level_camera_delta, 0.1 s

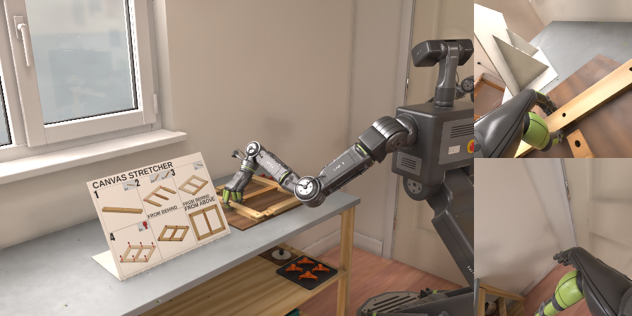R 840 423 2022, -79 61 1, 17 21 96, 96, tips 15 -12 123, 21 106 124, 4 106 125, -13 107 122, -28 104 102. L -27 688 1594, 0 100 1, 74 0 67, 30, tips 15 -23 124, 24 -68 125, 6 -68 125, -10 -42 57, -22 -42 51. Base. Camera 712, -1 30 95, 100 2 0

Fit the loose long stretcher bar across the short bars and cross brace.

R500500500 L504502503500500500485t503472491i498515495m499513495r500500501l500500500 B500500500
